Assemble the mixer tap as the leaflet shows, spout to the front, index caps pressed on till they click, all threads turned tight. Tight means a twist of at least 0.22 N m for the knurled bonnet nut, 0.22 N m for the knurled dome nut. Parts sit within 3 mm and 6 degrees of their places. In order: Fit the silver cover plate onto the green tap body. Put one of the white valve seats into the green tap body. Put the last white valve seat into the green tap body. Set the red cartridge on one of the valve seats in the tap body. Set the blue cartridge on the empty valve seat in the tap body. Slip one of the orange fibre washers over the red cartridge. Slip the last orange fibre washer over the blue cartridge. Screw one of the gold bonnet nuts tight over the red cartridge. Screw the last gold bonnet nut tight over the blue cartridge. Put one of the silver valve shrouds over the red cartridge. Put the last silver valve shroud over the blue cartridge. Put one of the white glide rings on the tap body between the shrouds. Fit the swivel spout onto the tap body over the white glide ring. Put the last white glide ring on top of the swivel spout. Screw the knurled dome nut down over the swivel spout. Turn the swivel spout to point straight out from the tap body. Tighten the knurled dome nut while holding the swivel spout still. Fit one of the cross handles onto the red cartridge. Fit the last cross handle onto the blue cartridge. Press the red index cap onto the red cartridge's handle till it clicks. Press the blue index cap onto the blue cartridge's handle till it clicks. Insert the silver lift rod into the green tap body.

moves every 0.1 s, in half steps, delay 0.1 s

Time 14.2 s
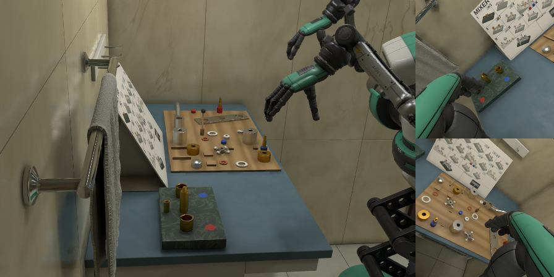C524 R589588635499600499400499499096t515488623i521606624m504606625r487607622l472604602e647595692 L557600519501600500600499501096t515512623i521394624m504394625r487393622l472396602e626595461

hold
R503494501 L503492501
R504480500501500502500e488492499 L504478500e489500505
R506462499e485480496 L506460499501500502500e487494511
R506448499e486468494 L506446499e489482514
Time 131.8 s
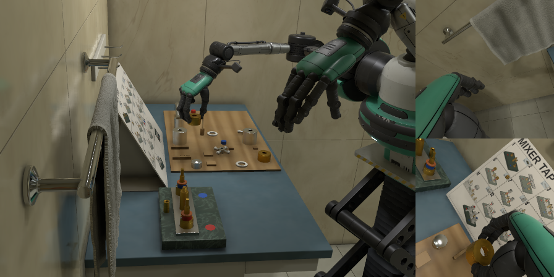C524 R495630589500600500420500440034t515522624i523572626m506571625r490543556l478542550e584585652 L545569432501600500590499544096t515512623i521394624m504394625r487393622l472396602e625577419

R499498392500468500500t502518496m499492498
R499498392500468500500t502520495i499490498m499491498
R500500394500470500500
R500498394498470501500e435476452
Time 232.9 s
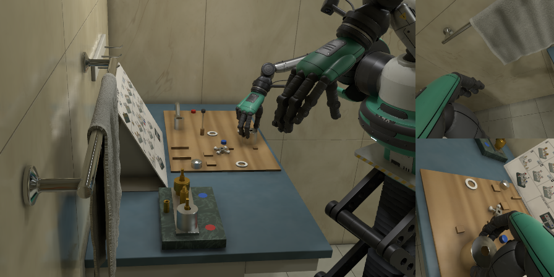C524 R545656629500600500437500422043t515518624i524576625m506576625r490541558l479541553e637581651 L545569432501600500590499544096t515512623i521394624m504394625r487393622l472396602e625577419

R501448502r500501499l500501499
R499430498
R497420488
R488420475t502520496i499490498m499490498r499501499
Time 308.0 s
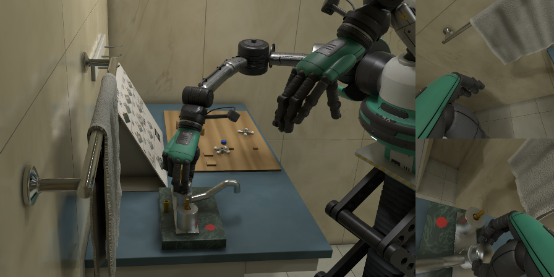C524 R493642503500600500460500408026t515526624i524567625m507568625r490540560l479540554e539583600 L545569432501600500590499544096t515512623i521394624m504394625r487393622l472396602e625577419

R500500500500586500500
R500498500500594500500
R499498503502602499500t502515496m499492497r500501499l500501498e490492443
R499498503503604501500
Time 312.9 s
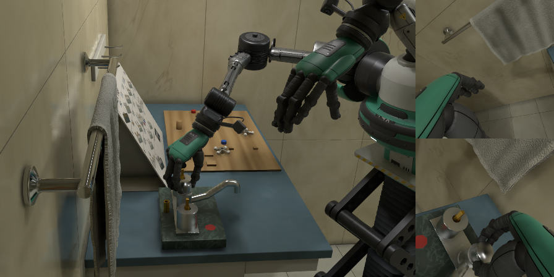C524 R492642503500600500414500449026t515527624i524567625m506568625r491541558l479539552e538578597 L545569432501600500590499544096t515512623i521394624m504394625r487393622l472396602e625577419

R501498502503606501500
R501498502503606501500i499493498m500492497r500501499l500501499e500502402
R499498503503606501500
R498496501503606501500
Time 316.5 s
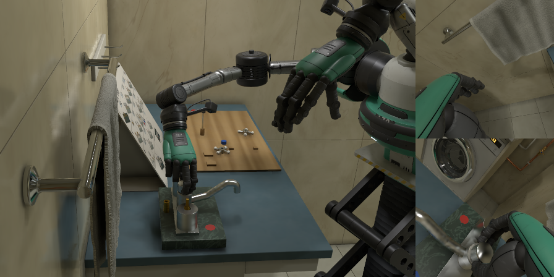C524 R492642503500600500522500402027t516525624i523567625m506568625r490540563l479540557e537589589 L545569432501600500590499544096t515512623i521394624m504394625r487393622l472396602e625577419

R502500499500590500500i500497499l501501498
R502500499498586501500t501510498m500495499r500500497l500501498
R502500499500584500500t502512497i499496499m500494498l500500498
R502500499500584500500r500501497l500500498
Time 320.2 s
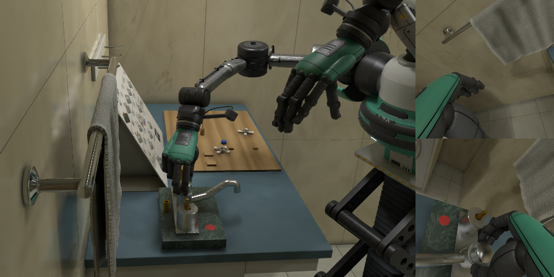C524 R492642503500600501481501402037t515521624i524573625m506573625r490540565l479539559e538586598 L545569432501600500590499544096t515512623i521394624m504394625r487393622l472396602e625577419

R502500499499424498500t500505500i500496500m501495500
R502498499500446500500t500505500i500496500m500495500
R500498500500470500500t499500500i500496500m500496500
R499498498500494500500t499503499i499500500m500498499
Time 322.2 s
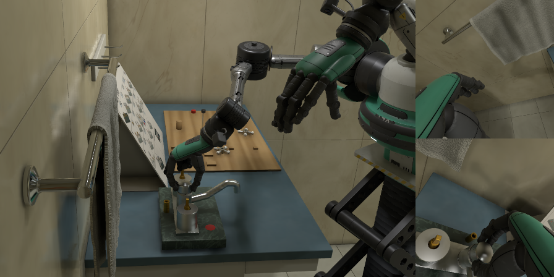C524 R492642503499600499403500525027t516526624i523567625m506568625r490542556l478541551e537582580 L545569432501600500590499544096t515512623i521394624m504394625r487393622l472396602e625577419

R503496501502590499500
R503496501502552499500
R503496501502518499500
hold
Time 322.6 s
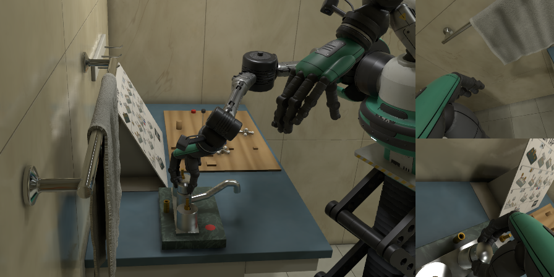C524 R492643503500600500434500575027t516526624i523567625m507568626r490543556l478542551e540585564 L544569432501600500590499544096t515512623i521394624m504394625r487393622l472396602e625577419

hold
R503498501500498500500t500508498i500496499m500495498
R503498501500496500500t500501500i500499500m500499500
R503498501500486500500t500499500i500501500m500501500
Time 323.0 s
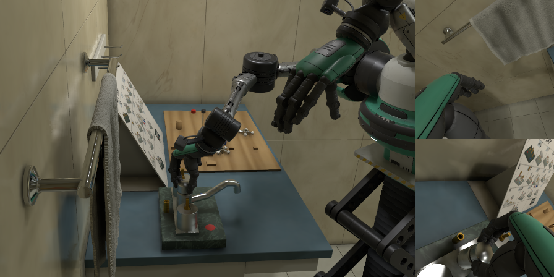C524 R492643503500600500435500576027t517526624i523567625m507568626r490543556l478542551e540585563 L544569432501600500590499544096t515512623i521394624m504394625r487393622l472396602e625577419

R502498499500474500500t500499500i500502500m500502500
R500500500500446500500t499498500i500502500m500502500
R501500502499418498500t499498500i500502500m500503500e485484580
R502500504499402498500t500497500i499503500m500503500
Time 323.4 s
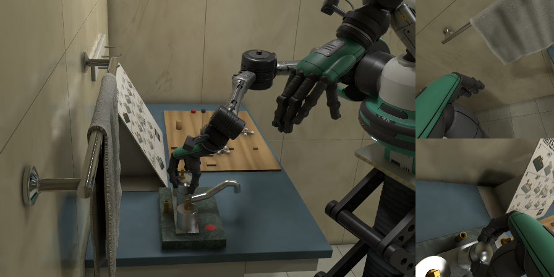C524 R492642502500600500420500561031t517524625i524570626m507570626r490543556l478542551e538584568 L545569432501600500590499544096t515512623i521394624m504394625r487393622l472396602e625577419

R503500501499398498500t500498500m500503500r500499501l500499501
R503500501499398498500t499498500i500501500r500499502e500494591
R503500501499400498500t499499500r500498506l500499504
R501500502497400499500m500500499r500499504
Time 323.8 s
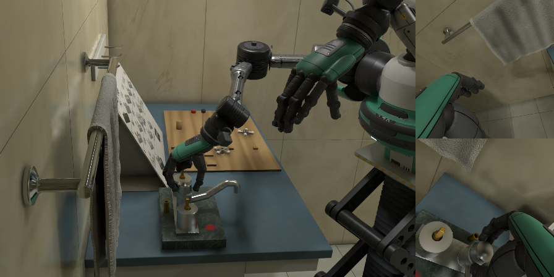C524 R493642503500600501400500493037t516521625i523573626m507574626r490542557l478541551e537582587 L545569432501600500590499544096t515512623i521394624m504394625r487393622l472396602e625577419

R500500500497400499500r500499507l501499506e510502557
R498500501497406499500r500499505
R498496501497412499500r500499503l501499504
R498500501497416499500r500500502
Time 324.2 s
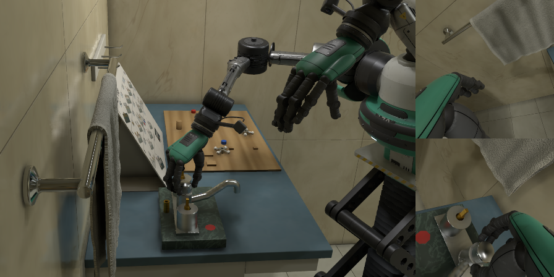C524 R493642503500600501429501430038t516520625i523573626m507574625r490541564l478539558e539582599 L545568432501600500590499544096t515512623i521394624m504394625r487393622l472396602e625577419

R497498499497416499500r500500501
R497500499499414498500
R498500501499408498500m500499500
R500498500499408498500t499504500i500495500m500496500
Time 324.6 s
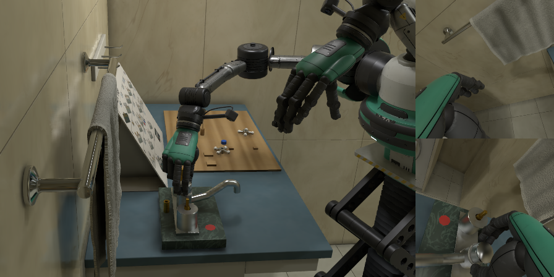C524 R492642503500600501481501402038t516520625i523573626m507574625r490540566l479539559e539587598 L545569432501600500590499544096t515512623i521394624m504394625r487393622l472396602e625577419

R499498498497424499500t499505500i500494500m500495500
R501498497497446499500t500505500i500494500m500495500
R500500500500470500500t500500499m500495500
R500500500502494499500t500505499i500497499m500499500e500492491
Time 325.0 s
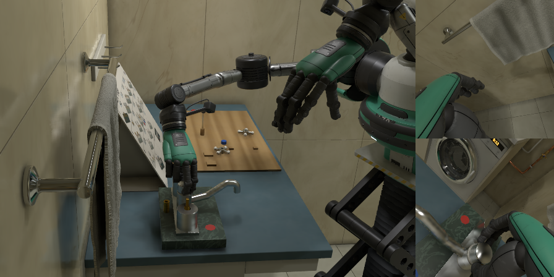C524 R492642503500600499535499406030t515523625i524568626m507569625r490540566l479539559e538591585 L545569432501600500590499544096t515512623i521394624m504394625r487393622l472396602e625577419

R500500500503524501500t500511498i500496499m499498499r500500497l500501498
R501500502501552502500t501517496i499494498m499496498l501500497
R501500502501578502500r500500497l501500497
R501500502500592500500i499492498m500494498r500500497l501500497e507472570
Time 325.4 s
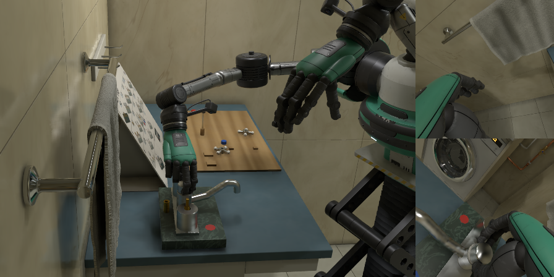C524 R492642503500600500522500402027t515524624i524566625m506567625r490540564l479539558e538590589 L545569432501600500590499544096t515512623i521394624m504394625r487393622l472396602e625577419

R502500499498592501500t502514497r500500497
R502500499498586501500r500500497l500500498
R503500501500586500500r500500497l500500498
R503500501500588500500
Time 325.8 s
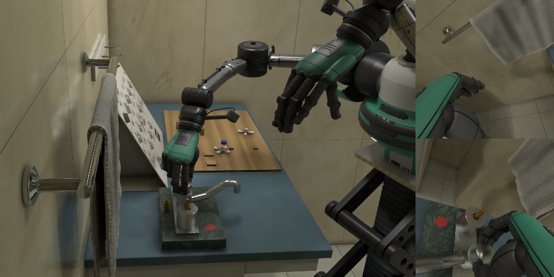C524 R492642503500600500460500408026t514525624i524566625m506567625r490540560l479539555e539584600 L545569432501600500590499544096t515512623i521394624m504394625r487393622l472396602e625577419

R503500501501592502500r500501498l500501498
R502500499503598501500
R500500500503604501500
R500498500503606501500t504513497r499501499l500501499
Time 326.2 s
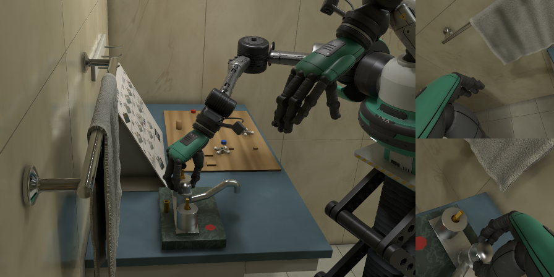C524 R492642503500600499412500452026t514526624i525567626m506568625r490541558l479540552e538581597 L545569432501600500590499544096t515512623i521394624m504394625r487393622l472396602e625577419

R500498500503606501500e495502411
R500498500503606501500
R500498500503606501500r500501499l500501499
R500498500503606501500e516512395
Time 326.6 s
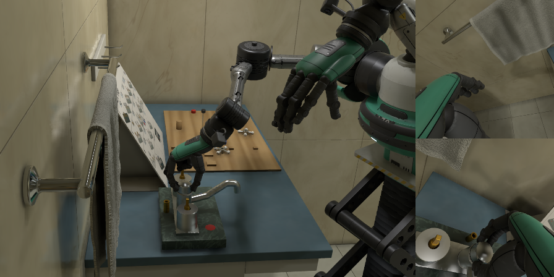C524 R492642503500600499403500525026t515526624i525567626m506568625r490542557l478541551e537582580 L545569432501600500590499544096t515512623i521394624m504394625r487393622l472396602e625577419

R501496502503590501500
R503496501503552501500
hold
hold
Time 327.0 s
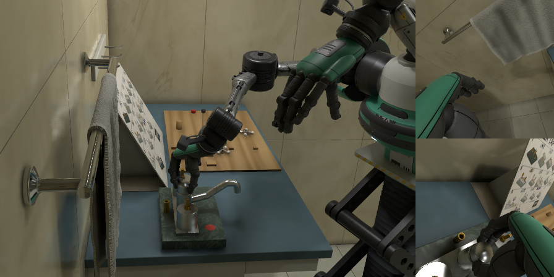C524 R492643503499600499434500575026t515526624i524566626m506567625r490542556l478542551e540585564 L545569432501600500590499544096t515512623i521394624m504394625r487393622l472396602e625577419

hold
Rt501509499i499495499m500496499
R502498499502498499500t500501500i500499500m500499500
R502498499502488499500t500499500i500501500m500501500
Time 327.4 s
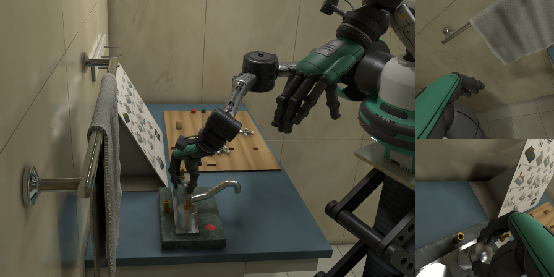C524 R492643503499600500434500575027t516525624i525567626m506568625r490542556l478542551e540585563 L544569432501600500590499544096t515512623i521394624m504394625r487393622l472396602e625577419

R501498502500474500500t500499500i500501500m500501500
R501500502499444498500t500498500i500501500m500502500
R501500502499418498500t500497500i500502500m500503500e485484578
R501500502499404498500t500496499i500504499m500504499
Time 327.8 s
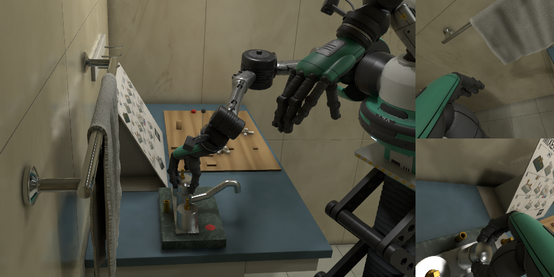C524 R492643503500600500420500560030t516524625i525569626m506570626r490542556l478542551e538584569 L545569432501600500590499544096t515512623i521394624m504394625r487393622l472396602e625577419

R503500501499400498500t500498500i500504500m500502500r500499501l500499501
R503502501499398498500i499503500m500501500r500497503e500494593
R503500501497398499500i499501500r500499506l501498505
R501500502497400499500r500499505l501499504
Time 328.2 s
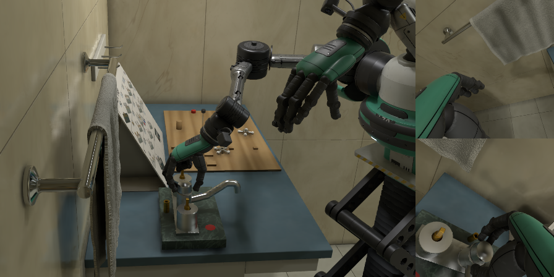C524 R492643503500600501400500493037t515521624i525573626m506573625r490541557l478541551e537582587 L545569432501600500590499544096t515512623i521394624m504394625r487393622l472396602e625577419

R501500502497400499500l501499506e510502562
R500500500497406499500r500500502
R498498501497412499500r500500502l500499503
R498498501499416498500r500500502
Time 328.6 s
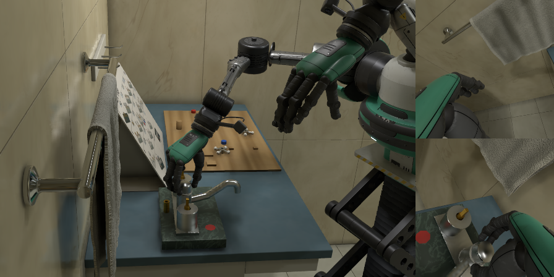C524 R493643503500600501429500430037t515521625i524573625m506573625r490540563l479539558e539582599 L545569432501600500590499544096t515512623i521394624m504394625r487393622l472396602e625577419

R498498501499416498500r500500502l500500501
R497500499497414499500
R497500499497408499500
R500500500499410498500t500505500i500496500m500496500r500500501
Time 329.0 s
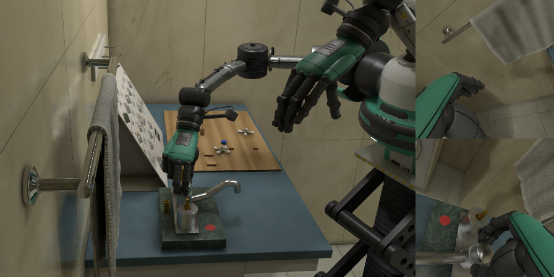C524 R492642503500600501482501402037t515521625i524573625m506573625r490540565l478539559e538587598 L545569432501600500590499544096t515512623i521394624m504394625r487393622l472396602e625577419

R502498499499424498500t500506500i500495500m500495500
R500500500500446500500t500506500i500495500m500495500e496502442
R500498500500470500500t499502500i500499500m500499500
R500498500500494500500t499507498i500498499m500498499r500500499l501500499
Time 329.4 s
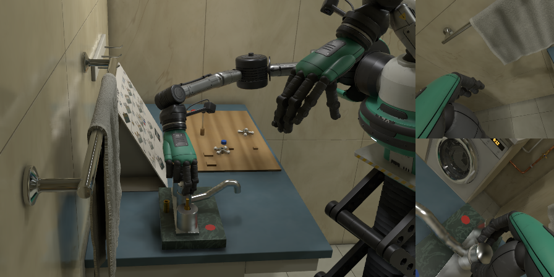C524 R493643503500600500535500406030t516524625i524568625m506569625r490540566l478539559e537591586 L545569432501600500590499544096t515512623i521394624m504394625r487393622l472396602e625577419

R500500500500524500500t500512497i499496499m500496498r500500497l501500497
R500500500501552502500t500515496i499495499m500494498
R500500500501578502500r500500497l501500497e505480571
R502500499501590502500t501515496i499494499m500493498r500500497
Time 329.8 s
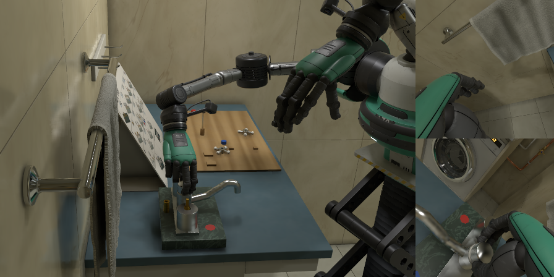C524 R492643503500600500522500402027t515525624i523567625m506568625r490540564l479539557e538590589 L544569432501600500590499544096t515512623i521394624m504394625r487393622l472396602e625577419

R502500499498590501500r500500497l500500498
R502500499498586501500r500500497l500500498
R500500500500586500500t502514497r500500497l500500498
R500500500500590500500
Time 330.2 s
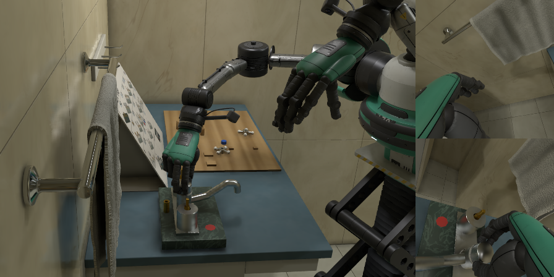C524 R492643503500600500460500408026t514526624i523566625m506568625r490540560l479539554e539584600 L545569432501600500590499544096t515512623i521394624m504394625r487393622l472396602e625577419

R500500500500594500500t503514497r500501498l500501498
R500500500502600499500
R500500500503604501500
R501500502503606501500r500501499l500501499e491496422
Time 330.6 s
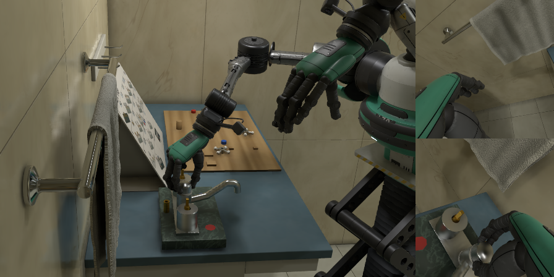C524 R492643503500600499412500452026t515526624i524567625m506569625r490540558l479540552e538582597 L545569432501600500590499544096t515512623i521394624m504394625r487393622l472396602e625577419

R501498502503606501500
R499498503503606501500
R501498502503606501500i499493498r499502499e506510397
R501496502502606499500
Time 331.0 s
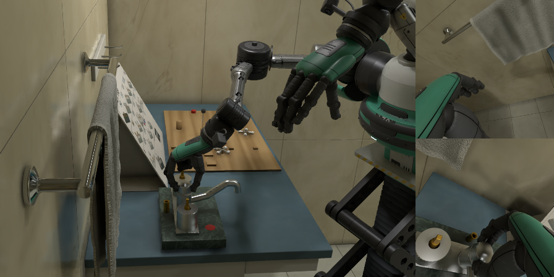C524 R492643502500600499403500525026t516526624i524567625m506568625r491541557l478541551e537582580 L545569432501600500590499544096t515512623i521394624m504394625r487393622l472396602e625577419

R501496502502590499500
R503496501502552499500
hold
hold
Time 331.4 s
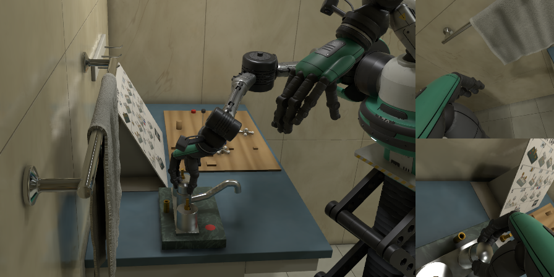C524 R492643503500600500434500575026t516526625i524567625m506568625r490543556l478541551e540585563 L544569432501600500590499544096t515512623i521394624m504394625r487393622l472396602e625577419

hold
hold
Rt501509498i499496499m500496499
R501496502500496500500t500501500i500499500m500499500
R501498502500486500500t500499500i500501500m500501500
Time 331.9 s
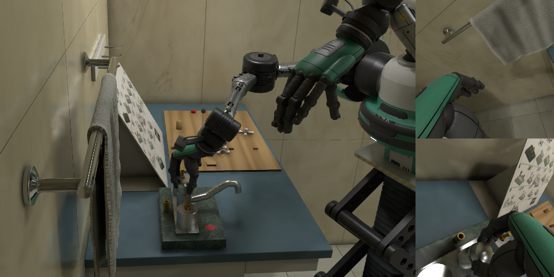C524 R492643503500600500435500576027t516526625i524567625m506568625r490543556l478541551e540585563 L544569432501600500590499544096t515512623i521394624m504394625r487393622l472396602e625577419

R503498501500472500500t500499500i500501500m500501500
R503500501500444500500t500498500i500502500m500502500e488484553
R500500500500418500500t500498500i500502500m500503500
R501500502499404498500t500496500i500504500m500504500
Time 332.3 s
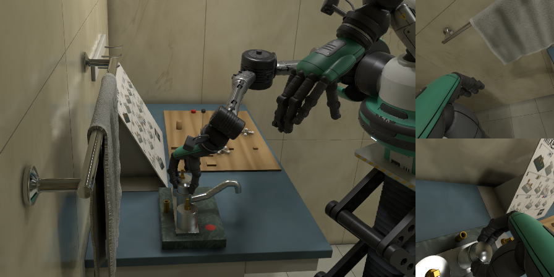C524 R492643503500600500420500560031t517524625i524569626m506570626r490543556l478541551e538584569 L545569432501600500590499544096t515512623i521394624m504394625r487393622l472396602e625577419

R504502503499400498500i500503500m500502500e494490594
R503500501499398498500t499498500r500500503l500500503
R502500499499398498500r500499504l500499503
R503500501499398498500r500498507l501498506e508502572
